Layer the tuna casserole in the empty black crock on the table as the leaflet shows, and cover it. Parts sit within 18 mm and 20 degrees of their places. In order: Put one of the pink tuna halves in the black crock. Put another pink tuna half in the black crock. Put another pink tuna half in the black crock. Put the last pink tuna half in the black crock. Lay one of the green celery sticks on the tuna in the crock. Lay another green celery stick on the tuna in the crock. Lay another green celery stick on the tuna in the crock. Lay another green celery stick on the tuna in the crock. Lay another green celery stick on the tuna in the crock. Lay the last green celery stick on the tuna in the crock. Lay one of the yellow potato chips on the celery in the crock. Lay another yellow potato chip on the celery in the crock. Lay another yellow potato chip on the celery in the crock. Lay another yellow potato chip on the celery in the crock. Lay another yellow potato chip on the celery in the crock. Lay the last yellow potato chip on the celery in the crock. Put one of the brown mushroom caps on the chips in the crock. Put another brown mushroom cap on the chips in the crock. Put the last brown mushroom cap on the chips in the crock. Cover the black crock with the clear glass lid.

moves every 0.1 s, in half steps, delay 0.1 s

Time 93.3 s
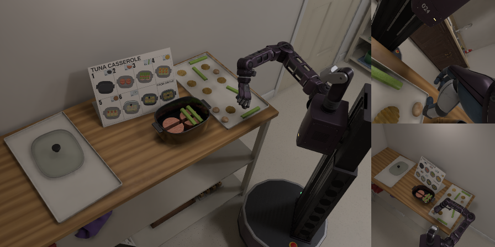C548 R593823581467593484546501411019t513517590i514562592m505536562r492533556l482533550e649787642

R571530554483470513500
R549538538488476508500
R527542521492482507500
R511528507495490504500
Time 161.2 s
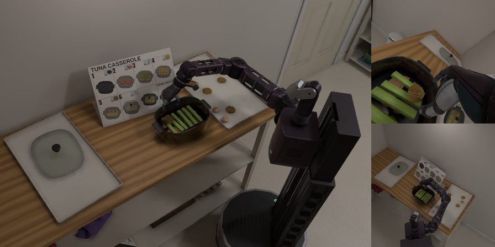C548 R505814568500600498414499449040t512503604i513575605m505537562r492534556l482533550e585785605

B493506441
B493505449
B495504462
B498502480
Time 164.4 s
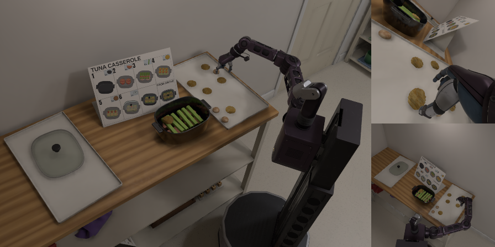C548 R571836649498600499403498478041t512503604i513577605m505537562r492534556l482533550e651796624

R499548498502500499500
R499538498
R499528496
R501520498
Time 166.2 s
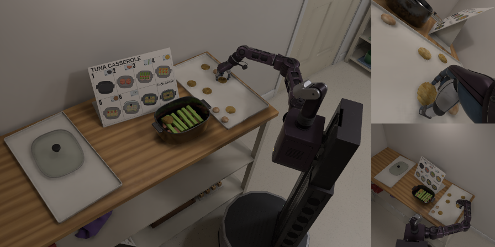C548 R571845649499600500403499478036t512502604i513565605m505537562r492534556l482533550e651798624

Rt500511501i500495500m500500499r500500499l500500499
Rt501516500i501491499m500500497r500500497l501500498
Rt501516500i501489499
R499504498t501516499i501489498m500500497l501500498
Ri501488498m500500497r500500498l501500498
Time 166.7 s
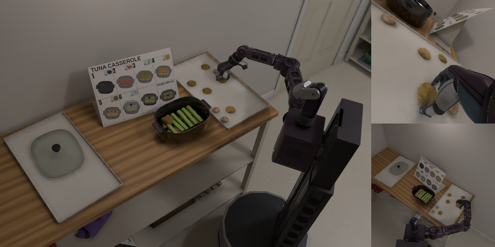C548 R571844649499600500402499478033t512505604i513564605m505537559r492534553l483533548e651798624

Rr500500498
Rt501515499m500500497r500500498l500500498
hold
Rt501515499i502488498m500500498r500500498l500500498
Rm500500498r500500498
hold
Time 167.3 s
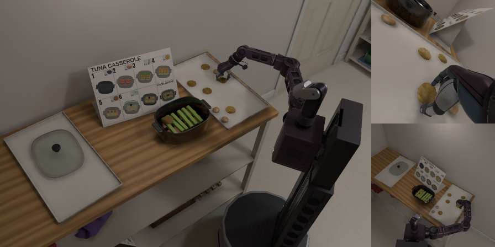C548 R572844649499600500402499478032t512506604i513563605m505537554r492533549l482533545e651798624

Rt501512500i501492499m500501498r500501498l500501499
R499502496t500510500i500494499
R499496496t500508500i500495500m500501500r500501500
R499490498t500507500i500496500m500500502r500501501l500501501
R499478498i500496500m500499503
R499462496t500503500i500498500m500499504r500500502l500500502
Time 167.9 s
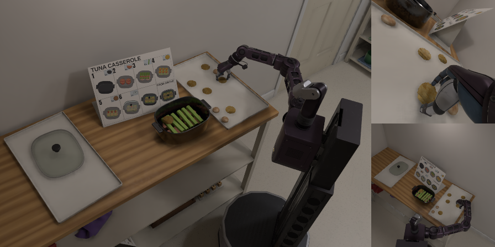C548 R571843649499600500403499478032t512506604i512565606m505538554r492535549l482534544e651798624

R492442488500502500500m500499504r500500503l500499503
R482424474500506500500e497478503
R467424452500508500500m500500502r500500502e489478499
R450438430500510500500e481482499
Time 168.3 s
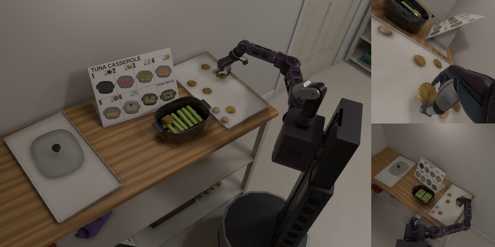C548 R569831646499600500402499480032t512506604i512566606m505536558r492535552l482533547e651794624

R439458416500510500500e471486500
R433468409500510500500
R430474406500512500500
R433478407500512500500
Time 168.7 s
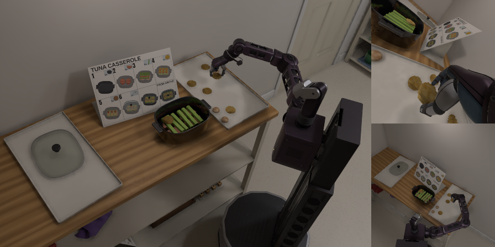C548 R557823629499600501401499487033t512506604i512566606m505537559r492534552l482533547e643791624

R433478407500512500500
R432480406498512501500
R429482404499514502500e426478485
R431486404501514502500
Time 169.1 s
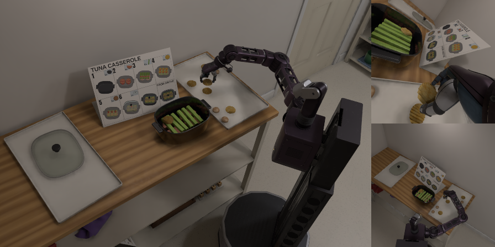C548 R543819610499600500400499496033t512506604i512566606m505537559r492534552l482533547e629788622

R432486406501512502500
R431488404500512500500
R431490404500512500500
R431494404500512500500
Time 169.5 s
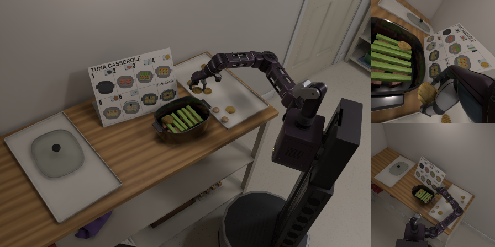C548 R529816591499600500400499505033t512506604i512566606m505537559r492534552l482533547e611785615

R432496406501510502500e417482446
R434498407501510502500e423466438
R442504419501508502500e434472440
R458514437500506500500e451494454
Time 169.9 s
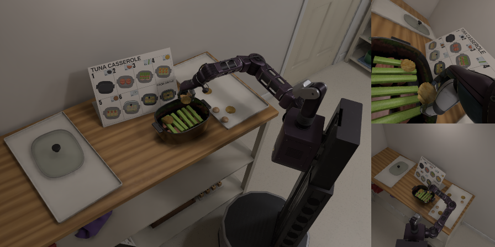C548 R515816572499600501401499513033t512506604i512566606m505537559r492534552l482533547e595780602

R474518462500504500500e468502470
R489512483e488500487
Re497500497
hold
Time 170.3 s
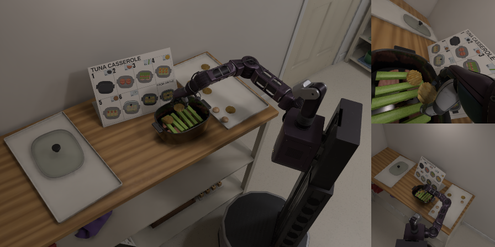C548 R510819566499600501401499515033t512506604i512566606m505537559r492534552l482533547e591780598

R503498497
R501502498
R501522498
R501542498
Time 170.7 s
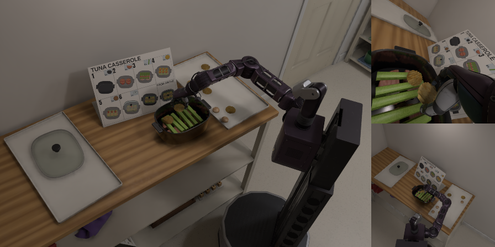C548 R510820566499600501401499515033t512506604i512566606m505537559r492534552l482533547e591781598

R501550498
R501548498
R502536499
R502524499t500503500m500500501r500500501
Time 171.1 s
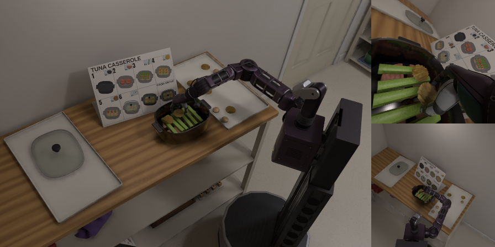C548 R510830566499600501401499515033t512506604i512566606m505537559r492534552l482533547e591786599

R501512498t500501500i500499500m500500501r500500501
Rt500499500i500501500m500500499r500500499
Rt500497500i500503500m500500499r500500499
Rt500495500i500505500
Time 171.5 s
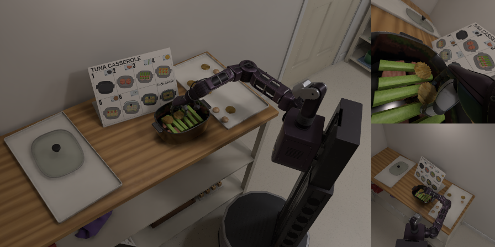C548 R510832566499600501401499515035t512504604i512567606m505537559r492534552l482533547e591787599

Rt500494500i500509500m500500502r500500501l500500501
Rt500499500r500500502
Rt500502500i500504499m500500503
Rr500500502l500500501
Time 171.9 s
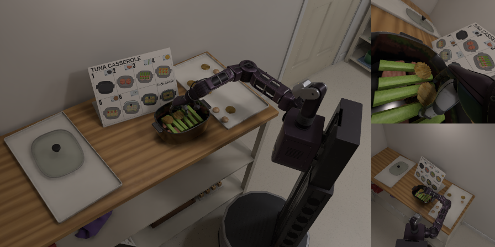C548 R510831566499600501401499515041t512502604i512575605m505536562r492534554l482533549e591787599

hold
Rr500499501l501500501
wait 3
R501472498
R502446501t501499500i501501500
R510424520500506500500
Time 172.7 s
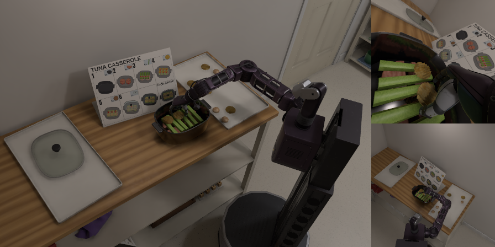C548 R510828566499600501401499515040t512503604i512575605m505536562r492533555l482533549e591785599

R520422546500512500500e525456515
R529444575500516500500
R537474595500518500500
R540494607500520500500
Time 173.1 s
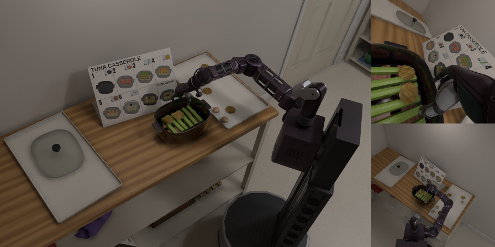C548 R515815580499600500403499525041t513502604i513576605m505536562r492533555l482533549e599779605

R542498611502522499500
R540502607502524499500
R540504605500524500500e553504532
R541506609500524500500
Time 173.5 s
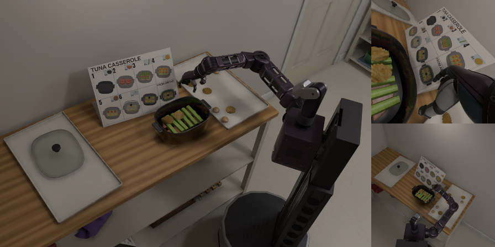C548 R522816600499600501408499539041t513502604i513576605m505536562r492533555l482533549e610781613

R542504611500524500500
R542506611502524499500
R541506609502526499500
R541508609502526499500
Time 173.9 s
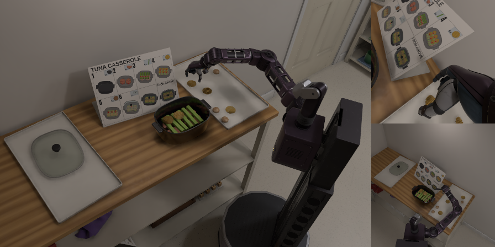C548 R531817626499600501417499556041t513502604i513576605m505536562r492533555l482533549e618783618

R540508607500524500500e528504510
R540508607501524502500
R540508607502524501500
R541510609502522499500
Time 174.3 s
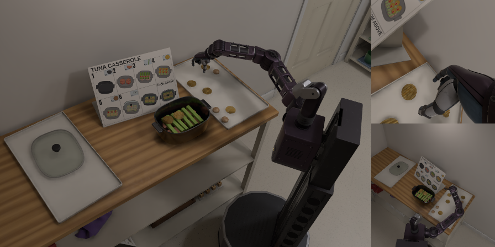C548 R538819646499600500426499568041t513502604i513576605m505536562r492533555l482533549e623785620

R540512607502520499500
R539516603502520501500
R537524595502518501500
R528532573502516499500
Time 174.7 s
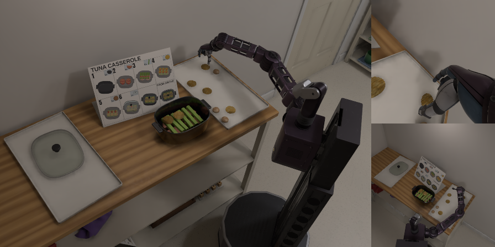C548 R546822668499600501437499577042t513502604i513576605m505536562r492533555l482533549e621787619

R518540545502512499500
R506526519
hold
hold
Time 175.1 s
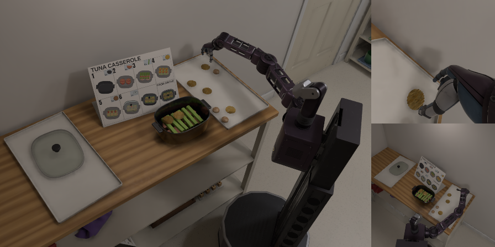C548 R549829677499600501442499582042t513502604i513576605m505536562r492533555l482533549e618790618

R501498496
hold
R501514496
R501540496e501512504
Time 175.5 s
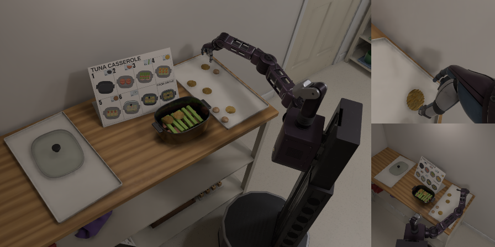C548 R549831677499600502442498582042t513502604i513576605m505536562r492533555l482533549e619790619

R501556496
R501554498
R501544498
R501532496
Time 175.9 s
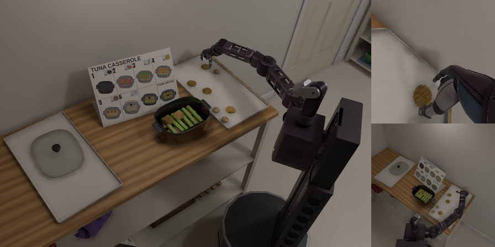C548 R549841677499600502442498582042t513502604i513576605m505536562r492533555l482533549e619794619

R501524496
R501516498
R501510498
R501504498
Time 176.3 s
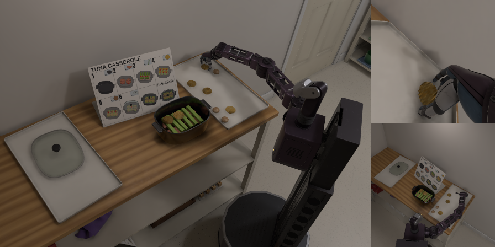C548 R549844677499600502442498582042t513502604i513576605m505536562r492533555l482533549e619796619

hold
hold
R501504498500500500500t500505500i500493500
hold
R501504498500500500500i500493500
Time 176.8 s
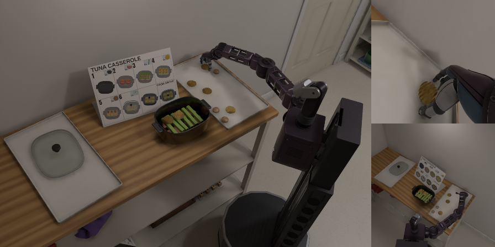C548 R549844677499600501442499582039t513503604i513573605m505536562r492533555l482533549e619796619

Rt500505500i500494500
Ri500495500
Rt500501500i500495500
Ri500495500
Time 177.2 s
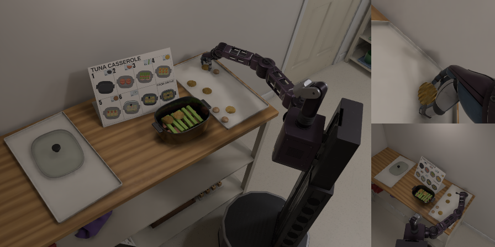C548 R549845677499600501442499582036t513503604i513566605m505536562r492533555l482533549e619796619

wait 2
R501502498i500495500
hold
Rt500505501i500498500
Rt501510500i501493499m500500499r500500499
Rt501515500i501489499m500500497r500500497l500500498
Rt500515499i501488498
Rt500516499m500500497
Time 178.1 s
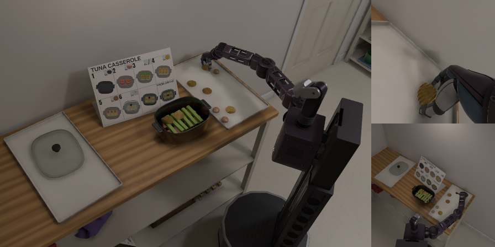C548 R549844676499600501442499582033t513505604i513564605m505537559r492533553l482533548e619796619

Ri501488498m500500497r500500498l500500498
Rr500500498
Rm500500497r500500498l500500498
Rt500512500i501492499r500500498l500501498
R500500500t500510500i501494499m500500498r500500498
R500496500t500508500i500495500m500501498r499501499
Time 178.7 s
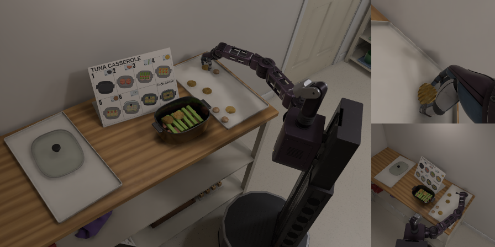C548 R549844677499600501442499582032t513505604i513563605m505537555r492533550l482534545e619796619

R499490498t500507500i500496500m500501500
R501476498t500506500i500497500m500500501r499502501l500500501
R501458496500498500500t500504500m500500503r500501501
R497440484500494500500r500500502l500499502
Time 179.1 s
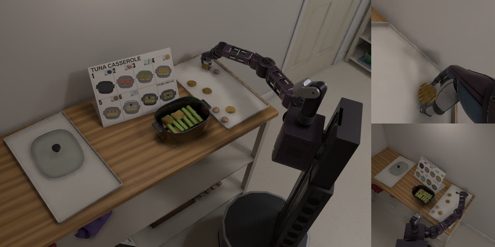C548 R549842677499600501442499582033t513506604i512565605m505537555r491535550l482534545e619795619

R492422465500488500500i501497500m500500503
R486424439500484500500t500503500r500500502
R480438412500480500500l501500501e531468507
R475458395500478500500r500500501
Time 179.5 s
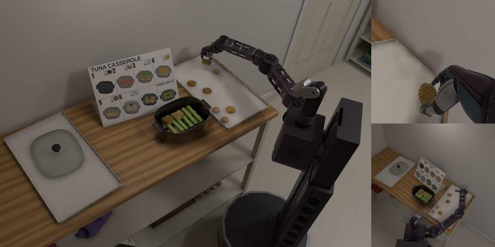C548 R547828668499600501435499576033t513506604i513566606m505537558r491534552l482533547e624788620

R472468387500476500500m500500501
R470474386498474501500l500500501
R469478384498474499500r500500501
R469480384498474499500
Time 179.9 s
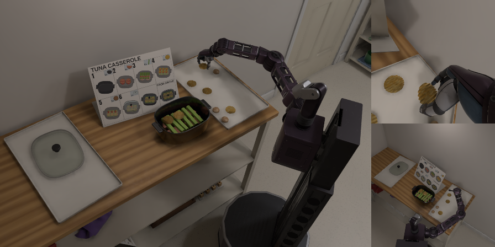C548 R540821643499600501422498562033t512505604i513566606m505537559r492534553l482534548e626786621

R469480384500472500500e482488495
R469482382500472500500e477484492
R469484384498472501500e472484490
R470488386498474499500e467488487
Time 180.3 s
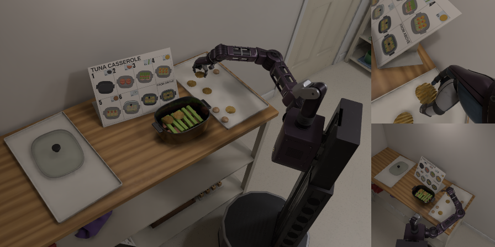C548 R534817620499600501411498546033t512505604i513566606m505537559r492534553l482534548e622783619

R469490384498474501500e462490484
R469492382500474500500e454490480
R469494384500476500500e451490477
R470496386500478500500e450488473
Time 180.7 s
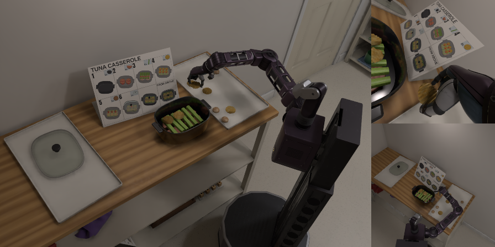C548 R528816597499600501405499530033t512505604i513566606m505537559r492534553l482534548e613781615

R470498388498478501500
R474504401498482501500
R481514422498486501500
R488518452500490500500
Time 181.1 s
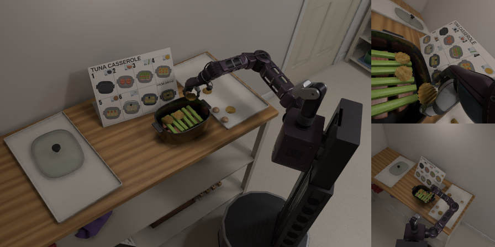C548 R523816579499600500402499518033t512505604i513566606m505537559r492534553l482534548e604780609

R496510478
hold
hold
hold
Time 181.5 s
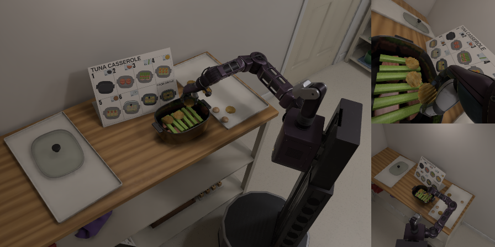C548 R522818575499600500401499515033t512505604i513566606m505537559r492534553l482534548e602781608

R501522498
R501546498
R501554498
R501548498
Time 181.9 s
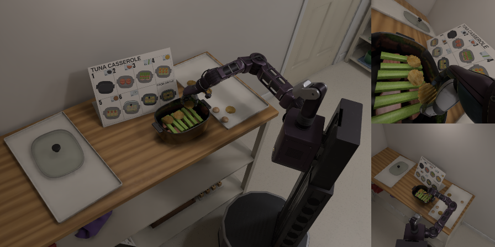C548 R522826574499600500401499515033t512505604i513566606m505537559r492534553l482534548e602785609

R501536498
R501524498t501503500i500498499
R501512498t500501500i500499500
Rt500499500i500501500
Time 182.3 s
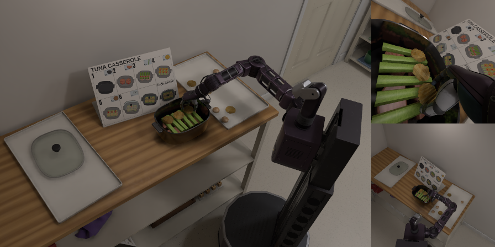C548 R522831574499600500401499515034t513505604i513566605m505537559r492534553l482534548e602788609

Rt500496500i500503500
Rt500494500i500505500
Ri500509500m500500501r500500501l500500501
Rt500501500i500507500m500500502
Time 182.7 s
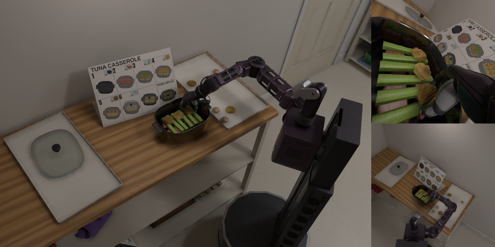C548 R522832574499600500401499515040t513501604i513570606m505537559r492534553l482534548e602788609

Ri500504500r500500501
Rm500500502r500500501
Rl500500501
Rt500501500
hold
Rl501499500
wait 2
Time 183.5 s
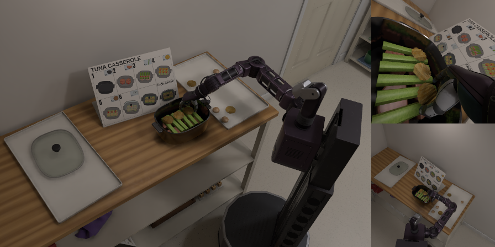C548 R522831574499600500401499515040t513503604i513576606m505537562r492534555l482533550e602788609

R501474498e502484499
R501446502t500499500i500501500e504470499
R503422516e511460501
R507418536500502500500
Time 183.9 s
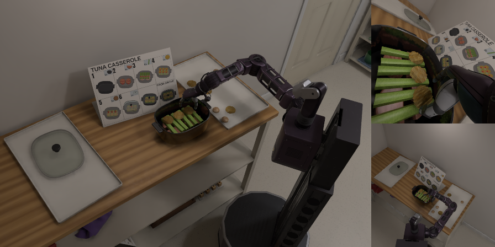C548 R522820577499600500401499515041t513503604i513576606m505537562r492534555l482533550e603783609

R510444568t500499500
R512478597
R512500611
R513508613
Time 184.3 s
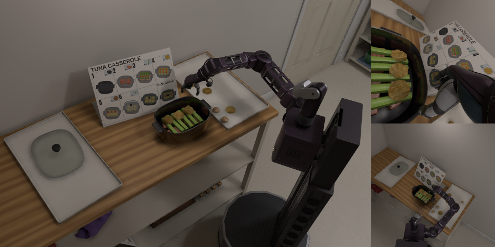C548 R524816597499600499401499516042t513502604i513576606m505537562r492534555l482533550e610782614

R514512611e537514520
R514514611e532512516
R514514611e524514511
R514518611502502501500e513514509
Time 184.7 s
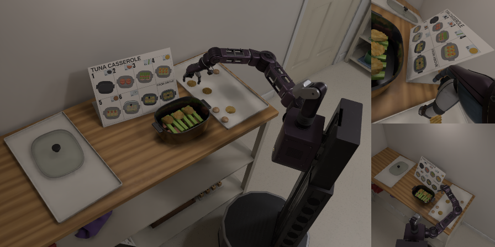C548 R527819617499600499401499516042t513502604i513576606m505537562r492534555l482533550e616785617

R513522607
R513530598
R510540568
R505544538
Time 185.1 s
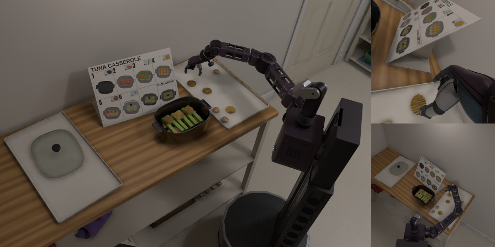C548 R529826638498600500401498517042t513502604i513576606m505537562r492534555l482533550e617789618

R502528514
hold
R501500498
hold
hold
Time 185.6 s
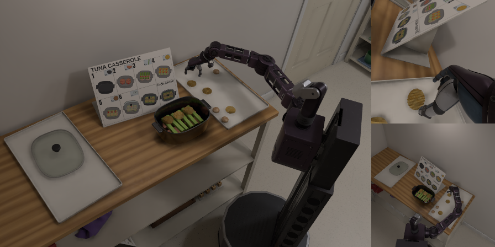C548 R529829639498600500401498517042t513502604i513576606m505537562r492534555l482533550e617791618

R501524498
R501550498499502498500
R501558498
R499550498500500500500
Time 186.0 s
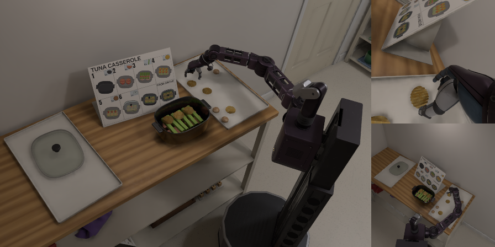C548 R529837639499600500402499518042t513502604i513576606m505537562r492534555l482533550e616795618

R501538498
R501528498
R501520498
R501514496
